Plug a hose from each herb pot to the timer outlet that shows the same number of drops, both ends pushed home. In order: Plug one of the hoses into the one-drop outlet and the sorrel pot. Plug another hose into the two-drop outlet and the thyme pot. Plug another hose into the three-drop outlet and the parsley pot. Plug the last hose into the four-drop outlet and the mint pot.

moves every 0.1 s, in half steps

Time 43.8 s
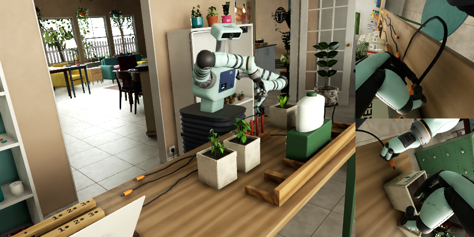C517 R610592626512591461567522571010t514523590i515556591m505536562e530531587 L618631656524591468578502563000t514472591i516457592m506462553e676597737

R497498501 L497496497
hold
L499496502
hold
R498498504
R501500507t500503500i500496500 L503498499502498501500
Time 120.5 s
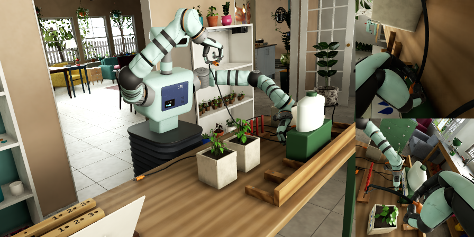C517 R532531520501598519599497515000t514528591i516543592m506538553e452534508 L613630540530590468572501569000t515469590i516454592m505462554e604568637

L510498491t501493497i502508496
L509498493t501492496m500500499
L511496494t501491496i502509495
R500498500 L511498494i500509495
L512498492t499491496
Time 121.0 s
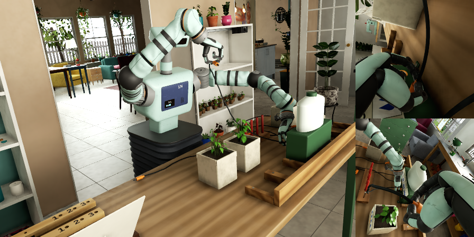C517 R532531520501598519599497515000t514528591i516543592m506538553e453534508 L614630540530590468572501569000t518469589i520454592m505462553e603569636

L512498492
L513498490
hold
L513496490498498499500
hold
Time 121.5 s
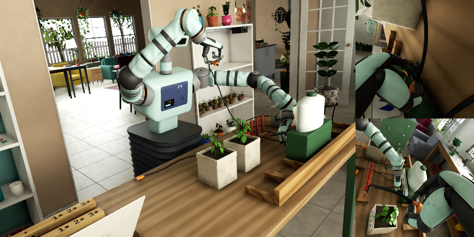C517 R532531520501598519599497515000t514528591i516543592m506538553e453534508 L614630539530590468573501569000t517468589i518454592m505462553e603570635

hold
L515498491
L515500489
hold
L514500488
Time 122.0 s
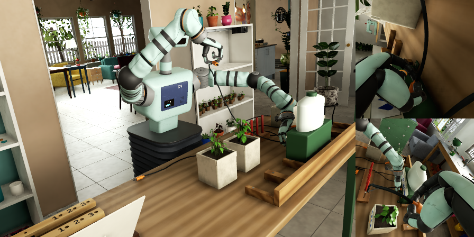C517 R532531520501598519599497515000t514528591i516543592m506538553e453534508 L615631539530590467573501569000t517468589i518454592m505462553e603570635

L513498490
L510490496
L512492496
L512494496
L512496496
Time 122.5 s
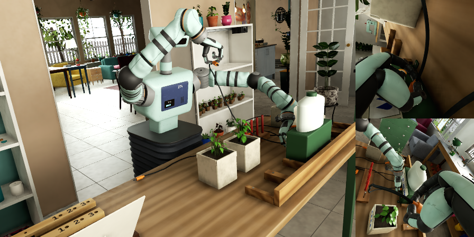C517 R532531520501598520599496515000t514528591i516543592m506538553e453534508 L615631539530590467573501569000t517468589i518453592m505462553e603571634

L510498496
L509500493
L508498492
L508496492
L508494492
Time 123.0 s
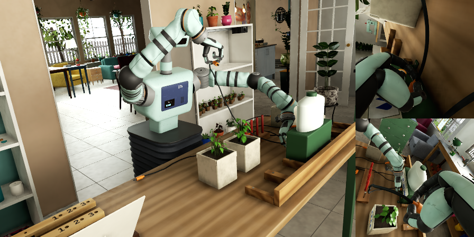C517 R533531520500598519599497515000t514528591i516543592m506538553e453534508 L615631539530590467573501569000t517468589i518454592m505462553e603571634

L509494495
L510494496
hold
hold
hold
L505494498t499494498i500509495m500500501e499492493
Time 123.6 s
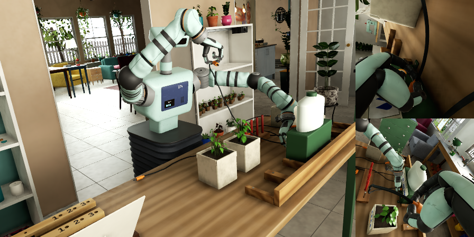C517 R532531520501598519599497515000t514528591i516543592m506538553e453534508 L615631539530590467573501569000t517468589i518453592m505462553e603571634

L502494501t498500500i499503497m500501504
L498494504t498507501i498495499m500500505
R497500503 L496490505t497509501i496491499m500502507
R490514513498498499500 L492474503t498509502i497491500m500501506
R484534522494494498500 L486454503t499505501i497493500
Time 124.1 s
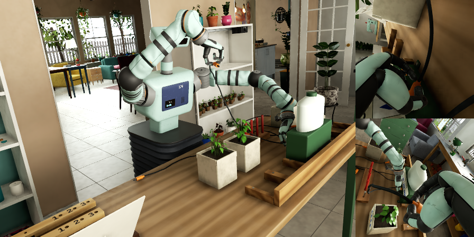C517 R532533520500598519599497515000t514528591i516543592m506538553e451535507 L614629539530590467572501569008t514475590i516446591m505464560e604567636

R475562524487490495500 L475430498i498498500m500500503
R468588524482484492500t501507497i501494496 L459416494501500503500
R466606520478480491500t502508497i502493496 L446408488500498504500i500501500e496440494
R467614517477480493500i502492495 L436404486500498506500e493436491
R466616514477478493500t502509496m500500499 L428406485501498507500
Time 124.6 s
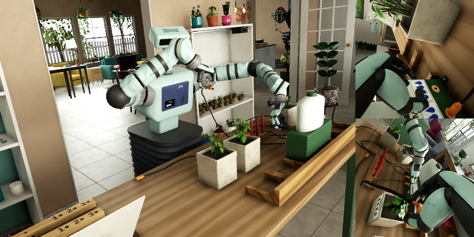C517 R525558526506600501595494530000t514529591i516543592m506538553e438551503 L603607536528590468571503570011t514477591i514444592m505464563e603552637

R467618512476478490500t502510495i502491494 L422408485501498507500
R468618510478480491500 L414408483499498508500
R468618508477480493500 L409412484499498508500e477440477
R470616505477480493500e454582516 L406418482501496509500
R470618500479482493500e454586522 L401424482501496509500
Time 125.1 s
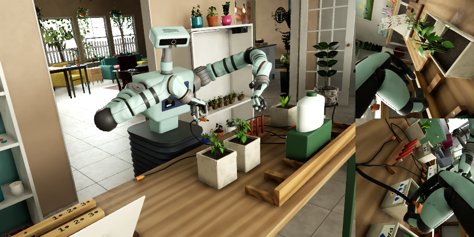C517 R517592527517597481586495550000t514529590i516543591m506538552e423572505 L579583531523592469569508572011t514477591i514444592m505464563e597534632

R470620498481482494500 L400440484500498511500
R471618497481484494500t502509496i502492495 L404456486500496511500
R474608494483486495500i502491495 L418486489499496508500
R479596493488490497500 L434516496499498508500
R486568496494496498500 L461530501
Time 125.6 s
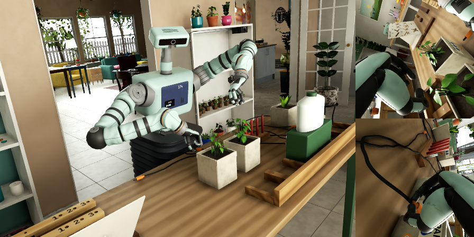C517 R510623524526592469578499562000t514529590i516543592m506538552e410592514 L555576527516594469565513575011t514477591i514444592m505464563e590525624

R493538497t502510496 L485532505
R498514499t502508496i502492495 L498520506499500502500
R499500502t501506498i501495497
Rt501505498m500500501 L500498504
hold
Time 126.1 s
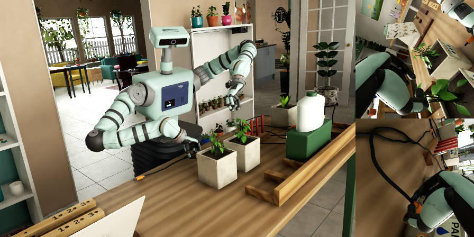C517 R509629524526591469578499562000t514528591i516543592m506538552e408594516 L553581527514594469565514575011t514477591i514444592m505464563e590526623

hold
hold
L503498503
R504496502
hold
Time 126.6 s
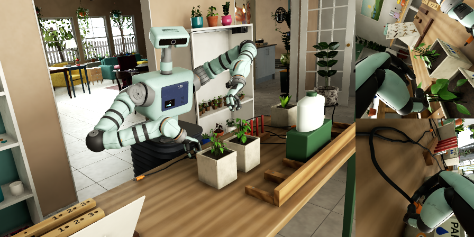C517 R509629524526591469578499562000t514528591i516543592m506538553e409594516 L553581527515594469565514575011t514477591i514444592m505464563e590526623

hold
hold
R501502492505506504500 L484496498499502497500t501495500i501505500
R504506480511512509500 L465496490497504492500e473478476
R505508472516516513500 L442510482496506488500i501505500
R505508472516518513500 L423526477495508485500t500498500i500505500
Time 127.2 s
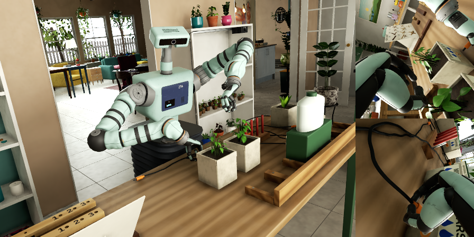C517 R510630520518595474583499556000t514528591i516543592m506538553e412593514 L546582525519593467568512572005t515473591i515448592m505464563e584522618

R506504476510512508500 L415542471494508484500t500499500i500505500
R509500484e516508498 L414552468492508482500t500499500i501505500
R511496489e513510499 L418562463492510482500t500498500i501505500
R508496492 L428568459492510484500t500497500i501505500
R505498498 L453570452494508484500t500496500
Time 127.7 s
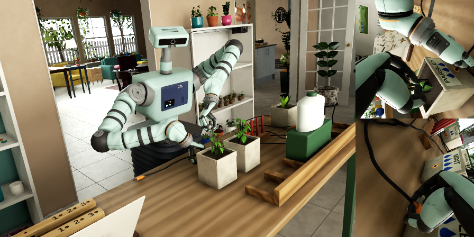C517 R512631515513597478586500552000t514528591i516543592m506538553e415594513 L524598514530587460575504566000t515471591i516455592m505464563e566525598

L474564448495508487500t500496500
Rt501506498i501494497 L495548455495506491500t500495500
Rt501507497i501493496 L509532467t500496500
Rt501508497 L509522484t500495499i500501499
Rt501509496i501492495 L503514497498500499500t500498498i500503498m500500499
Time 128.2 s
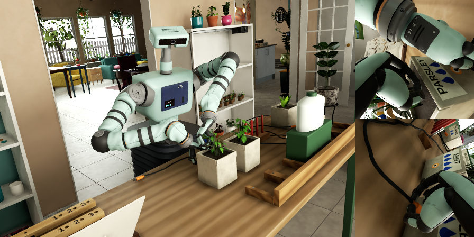C517 R512631515513597478586500551000t514528591i519543592m506538553e415594513 L522611503534583457578500563000t515466591i516456592m505464563e560536589

Rt501508497i499493496m500500499 L504508502t500498498i500504498m500500498
Rt501505498i498496497 Lt500499498m500500497
Rm499500500 Lm500500497
L501498503t501496498i501505497m500500497
Rm500500501 Lm500500497
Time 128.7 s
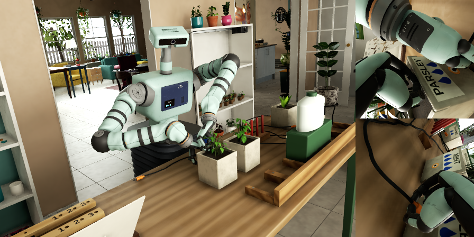C517 R512632515513597478586500551000t514528591i517543592m505538553e415594513 L522612502535583456578500563000t515467590i516458592m505464559e561538589

L500502504t500497499i500503498
R501496503 L502508505t500498499i500502499m500500498
R502496501 L501510507m500499499
R503498499 L501512507t500499499
R503500499503498497500 L501516507t501496497i501505497
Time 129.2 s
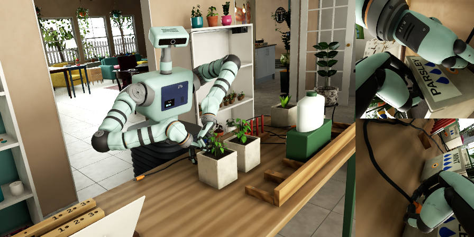C517 R512631514513597478586500551000t514528591i517543592m506538553e416594513 L522613503535583456578500563000t514466590i516457591m505463556e562539589

R503500497506494492500t501506498i500494497 L500518506t501493496i501508496m500500499
R504498495510490487500t501507497i501493496 L500518504t502492496i502508496m500500498
R502496494511486483500t501508497
R502496494511486483500t501509496i502492495m500500499 Lt501492497m500499498
R504496495511488485500t501510496i502491495
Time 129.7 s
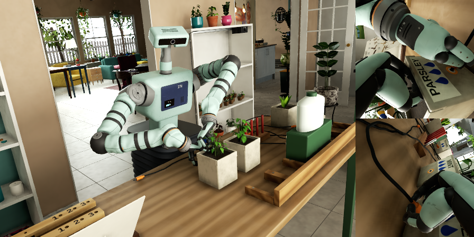C517 R513632514527596488579485559000t515528590i516543592m506538553e413598515 L522613503535583456578501563000t514466589i516458590m505463554e562540588

R506498492506494490500i502491494
R508498490502498494500 Lm500500499
R511496489
R512496488
R510496487
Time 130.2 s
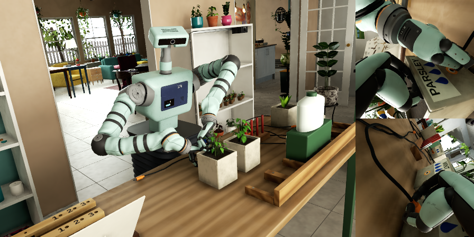C517 R514632513532594492576479561000t516528590i516543591m506538553e414600516 L522613503535583456578501563000t514466589i516457590m505462553e561540588

R509496484500500500500 L500518504
R510494480
R510494480
hold
hold
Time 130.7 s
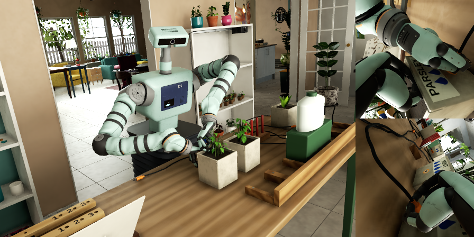C517 R515632512532594492576479561000t516529591i516542590m506538553e415600516 L522613503535583456578501563000t514465589i516457590m505462553e561540588

hold
R505496493 L500496504
R503496497t499506497i500497498m500500502 L500476504t501497498i501503498m500500502
R501496503t499500499i499506501m500500505 L498462504t500506500i499494500m500500504
R497492507t498495500i498513501m499499508 L499458508t500511501i498487501m500502507
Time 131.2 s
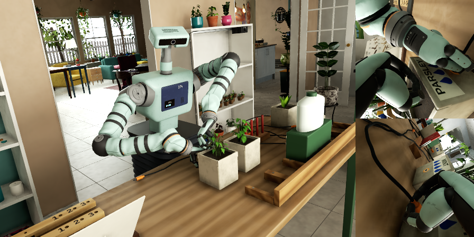C517 R515632511532594492577479561000t515528590i516544591m506537554e414600516 L522609503535583457578500563000t514466590i516457590m505463554e561536589

R488482508t499494500i498513501m500499505 L498460516t500511502m500501507
R477468508t499494500m500500502 L498456530t500509501m500501504
R462452502499504502500t500497500i500503500m500500502 L505446550t499505500m500499503
R449440492498510504500t500499500m500500503 L515440567t500501500
R441436480496524505500 L535448582
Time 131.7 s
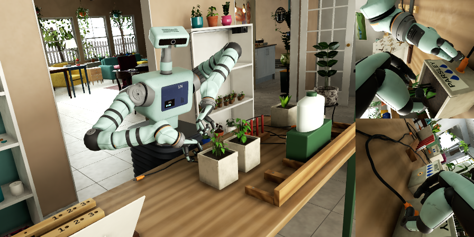C517 R507622511531595490579480558011t514522590i515556592m505537561e406591516 L524596512535583456578500563011t514478591i514445592m505463562e566524598

R438440472493538506500 L555462592500498500500t500499500e558460574
R443450465491544507500 L566482591502490501500
R450464464490546509500 L572498582502480501500
R456474460492546510500e469436517 L575510575502472501500
R459482459492546510500 L577518569502468501500
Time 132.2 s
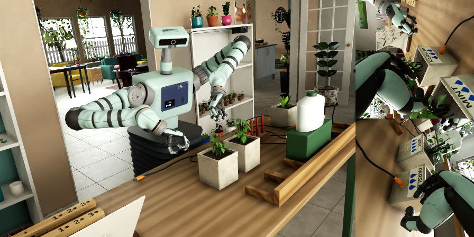C517 R491610500516595473597490523011t514523590i515556592m506537562e391569521 L541592535540583461569501572010t514477591i514445592m505463562e583520618

R462488462490546509500 L579526565503464499500
R463492463491546507500 L579532565503460499500
R466496466491544507500 L575534559502460501500
R471500471491540507500 L567534552500464500500
R479502478493530506500 L551526539500472500500e514514519
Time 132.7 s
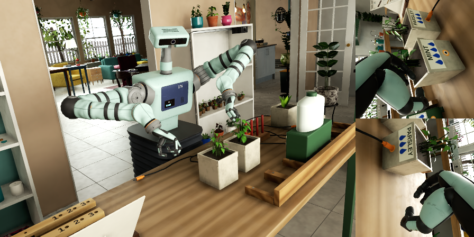C517 R481609489496592462598497482011t514523590i515556592m506537562e388559523 L562601552550583477541501591010t514477591i514444592m505463562e593526630

R486500486496520505500 L533516525502482501500e505508509
R492498494497510501500 L514506512501490498500e504506502
L504502506501496498500e503502499
Le501500498
hold
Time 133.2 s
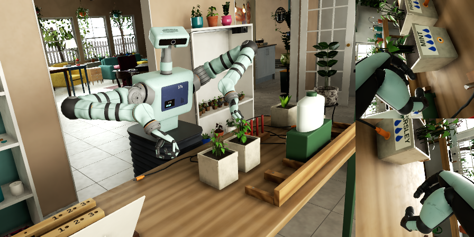C517 R479610487491592461596498473011t514523590i515556592m506537562e389560523 L566603555552583482532500595010t514477591i514444592m505463562e594527632

hold
hold
R498498504
hold
R498498504
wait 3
B497502499
B487508496
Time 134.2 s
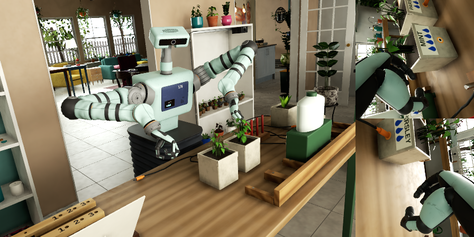C517 R479610487491592461596498473011t514523590i515556592m506537562e388560524 L566604555552583482532500595010t514477591i514444592m505463562e594527632

B473516492
B462522489
R494486519497500501500 B456526487
L498494510 B454527486
B458525487
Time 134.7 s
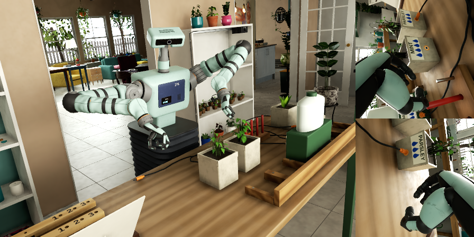C517 R469609512489591461595498469011t514523590i515556592m506537562e380559550 L558603576552583479536501593010t514477591i514444592m505463562e590527651

R501504492 B467520490
B480512494
hold
hold
hold
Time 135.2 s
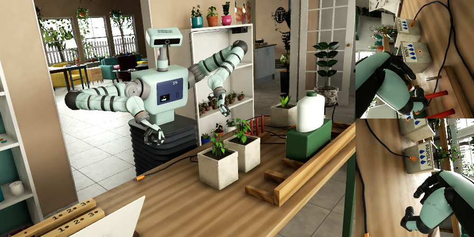C517 R465610522488591461594498467011t514523590i515556592m506537562e377560563 L556603584551583478538501592010t514477591i514444592m505463562e588527659

hold
hold
hold
hold
hold
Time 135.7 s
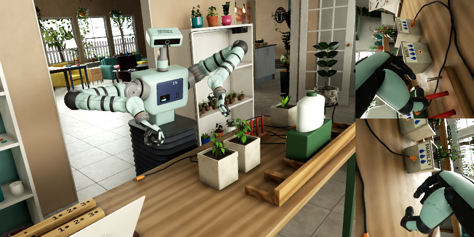C517 R464610522488591461594498467011t514523590i515556592m506537562e377560563 L556603585551583478538501592010t514477591i514444592m505463562e588527659

R494502493499508502500 L516508509500492500500
R486504488497520503500 L534518523500482500500
R477510482493530506500 L554532536500470500500
R471518477492540508500 L571546547500460500500
R468530474492546510500 L581558551500454500500e519534512
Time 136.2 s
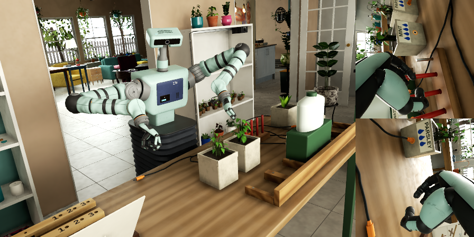C517 R459613517477590462585500447011t514523590i515556592m506537562e378564561 L567611591554584490518500598010t514477591i514444592m505463562e592532662

R466540473489548511500 L581564549500450500500e520542508
R467552480490546509500 L571566547502454501500e518544503
R470560490491540507500 L558564544502460501500
R477554499493528506500 L537550531500474500500
R485538505496516505500 L518530518501486498500
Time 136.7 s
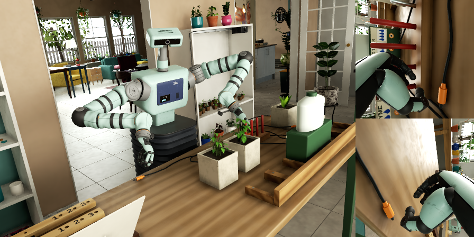C517 R451627512457585468559500419011t514523590i515556592m506537562e383580559 L585628603553584511480500598010t514477591i514444592m505463562e596543664

R491520507 L506512511
hold
hold
hold
hold
hold
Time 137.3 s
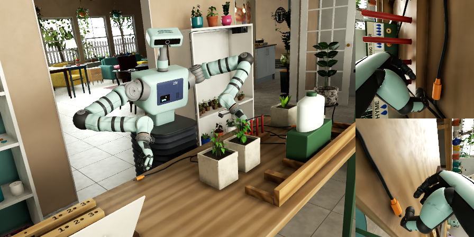C517 R450630513455584469557500418011t514523590i515556592m506537562e383583559 L586630605553584513477499597010t514477591i514444592m505463562e597545664

R500496500 L497498501
hold
hold
hold
R498512504 L498514504
R497528503 L497528503497502501500
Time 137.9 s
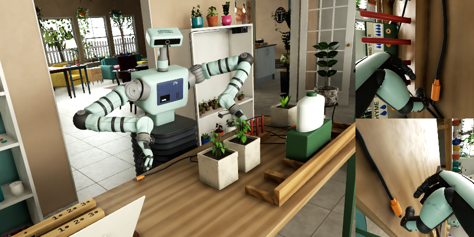C517 R450632513455584469557500418011t514523590i515556592m506537562e383584559 L585632605553584513478499597010t514477591i514444592m505463562e597546663

R497532501 L497532503
R499530502500502500500 L498530504500502500500
R499526502 L498526504500502500500e497518486
R499520502 L498522504
R498510504 L498512504
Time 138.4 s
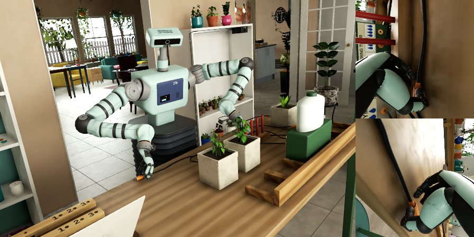C517 R449640513455584470556500417011t514523590i515556592m506537562e384589561 L585640605553584511479500598010t514477591i514444592m505463562e597552660

hold
hold
hold
Rt500503500i500497500 Lt500498500i500503500
Rt500505500i500495500 Lt501496500i501505500
hold
